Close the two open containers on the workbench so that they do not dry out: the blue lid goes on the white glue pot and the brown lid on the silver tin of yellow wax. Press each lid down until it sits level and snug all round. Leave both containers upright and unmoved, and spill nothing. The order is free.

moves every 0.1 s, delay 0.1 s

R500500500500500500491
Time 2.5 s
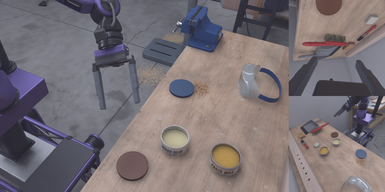C545 R486629369517562423595469496080e395554423

R507504507501502498500
R518511518503504495479
R527518528504505492500
R531521533505506490467
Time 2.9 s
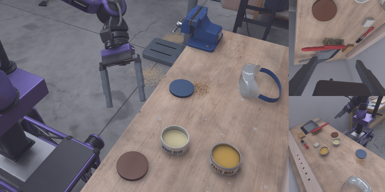C545 R491632375517563424593465491080e398555423

R532523536505506489500
R533524538505505489464
R532523538506505488500
R532524539506505488480
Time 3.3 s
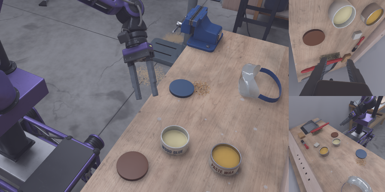C545 R505642391521566428585451480035e411561427

R531524539506504488500
R530524540506503488488
R528523539506503488500
R527523540507502487491
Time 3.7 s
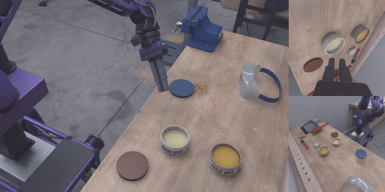C545 R518653408528568433573439469009e423568432

R527524542507502487500
R526524543507502487500
R525525543508501487500
R524523542508500487500
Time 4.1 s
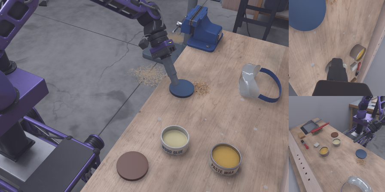C545 R530663426539569439559430460000e431576440

R521522540508499488500
R517520536507499490500
R511512524505500493500
R505505510
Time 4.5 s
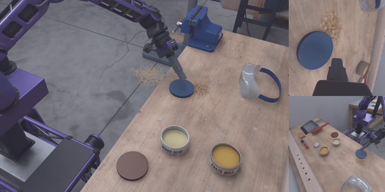C545 R538672443550568446548427452000e435584448

hold
hold
R501502499
R503509497
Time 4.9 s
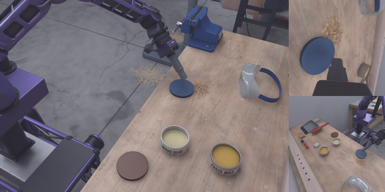C545 R539673444551568447547427451000e436585449

R505516495
R506518495
R506517496
R504514498
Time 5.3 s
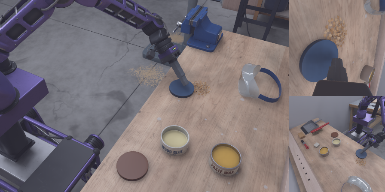C545 R541679442551568447547427451000e439589449

R500510499
R495505502
R489503504
R481503508
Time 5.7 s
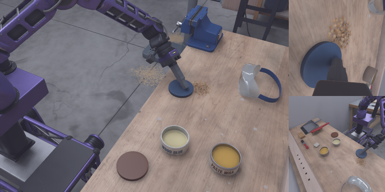C545 R540682442551568447546426451000e440591450

R473503511
R470503512
R472503511
R478503509
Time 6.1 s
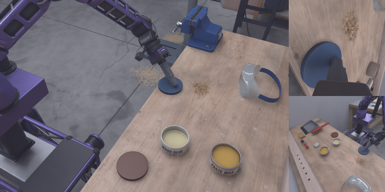C545 R530682446551567447546426451000e435585453

R484503506
R491503503
R496503501
hold
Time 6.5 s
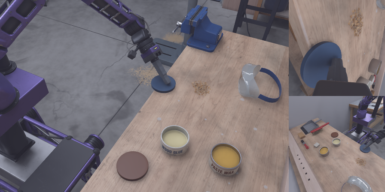C545 R524682449551567447546426451000e431582454

hold
hold
hold
hold
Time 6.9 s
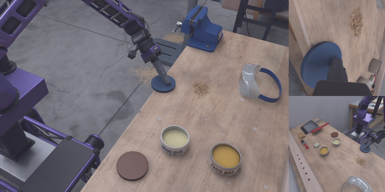C545 R524682449551567447546426451000e431582454

hold
hold
hold
hold
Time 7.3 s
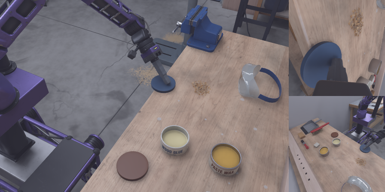C545 R524682449551567447546426451000e431582454

hold
hold
hold
hold
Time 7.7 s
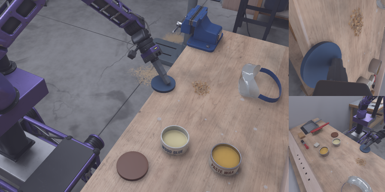C545 R524682449551567447546426451000e431582454

hold
hold
hold
R499498500
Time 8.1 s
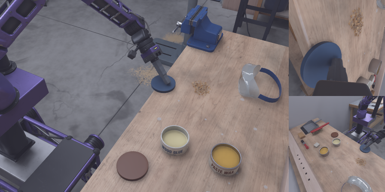C545 R524682449551567447546426451000e431582454

R498492501499500500510
R493488506495499495507
R487488512491499491506
R483492516488499488500
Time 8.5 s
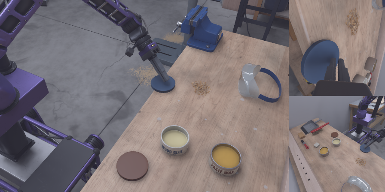C545 R522679450555562444544422455005e429581456

R482497516487499487506
R481500517487498487500
R481501517487498487509
R484505514487499487500
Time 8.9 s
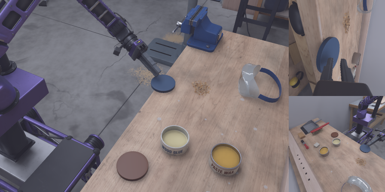C545 R514678458566540436528408472021e424584469

R488510510487499487510
R493515507488499487500
R497517504489499489500
R499512501493499493500
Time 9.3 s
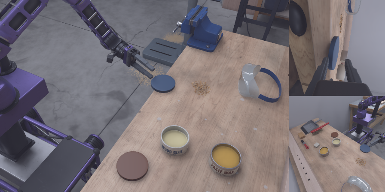C545 R509683462572514432510401490034e422597482

hold
hold
hold
hold
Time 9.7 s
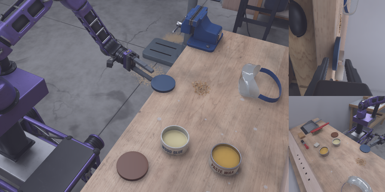C545 R509685462573508432506400494034e423603486

hold
hold
hold
hold
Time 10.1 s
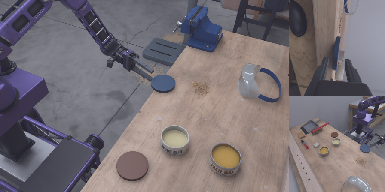C545 R509685462573509432506400494034e423603486

hold
hold
R501500500
R506500495
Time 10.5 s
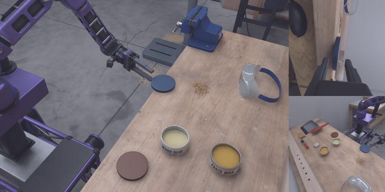C545 R509685462573509432506400494034e423603486

R511501489
R511502489
R507502493500500500488
R503501496
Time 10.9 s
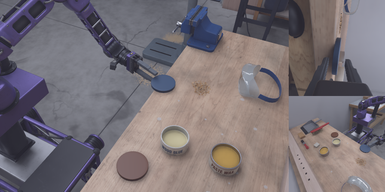C545 R513686458573509432506400494034e425604485

R501499499500500500476
R500498500
hold
hold
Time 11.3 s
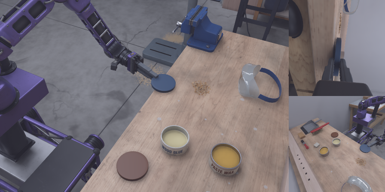C545 R514685457573508432506400494011e425604484

R500500500500500500496
R500500500500500500504
hold
hold
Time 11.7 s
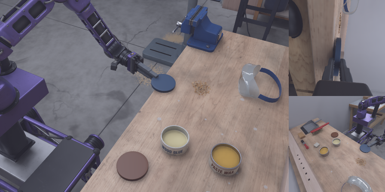C545 R514685457573508432506400494010e425604485

hold
hold
hold
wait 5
R503488497501500501500
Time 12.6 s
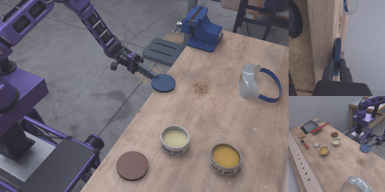C545 R514685457573508432506400494010e425604485

R505475492502501502500
R505471478503505502500
R504474464502509503500
R504476454502512503500
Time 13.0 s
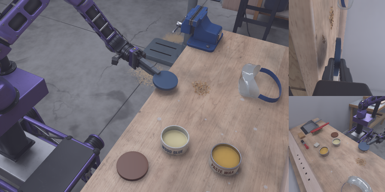C545 R515676451569512429508401491010e425596480

R504478450503513502500
R505483447503513501500
R505488446503514501500
R506493446502514502500
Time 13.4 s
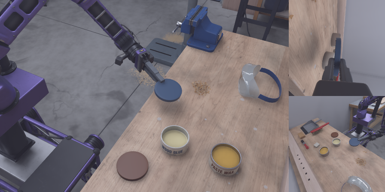C545 R517667429554517418509401485010e427589470

R506496446502513502500
R506498447502513501500
R506500448502513500500
R506500452502512500500
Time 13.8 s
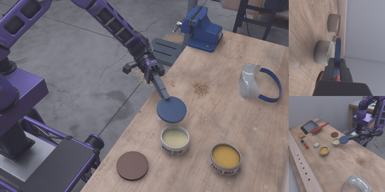C545 R520665405535521409508402481010e434589460

R505500460501509501500
R503500478501505501500
R501500493500502500500
hold
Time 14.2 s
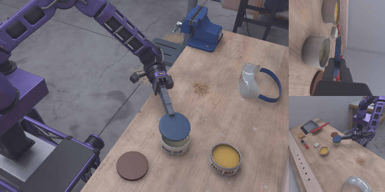C545 R522666391524523406506403478010e440593453

hold
hold
hold
hold
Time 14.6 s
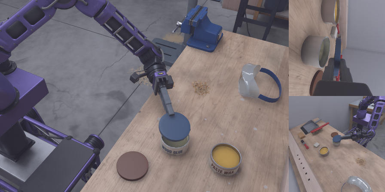C545 R522666391524522406506403478010e440593453

R502507498
R503514497
R502514497
R501508500500499500510
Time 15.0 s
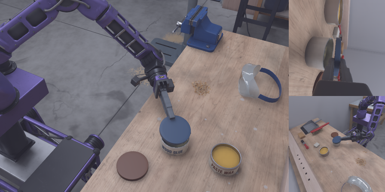C545 R523669390524522406506403478010e442595453

R500503502500500500506
R499501504500500500515
R499501503
R499502501500500500530
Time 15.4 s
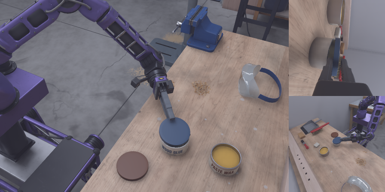C545 R522671391524522406506403479023e442596453

R500505500
R501508499
R500510500
R499509502
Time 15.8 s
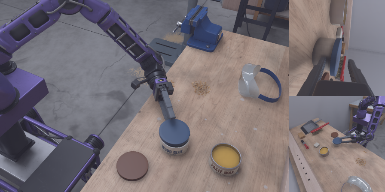C545 R523673391524522406506403479046e443598454

R498504510
R496500515
R497499511
R499500503
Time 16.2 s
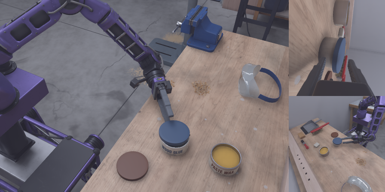C545 R521675395524522406506403479046e443599455

R500500500
hold
hold
hold
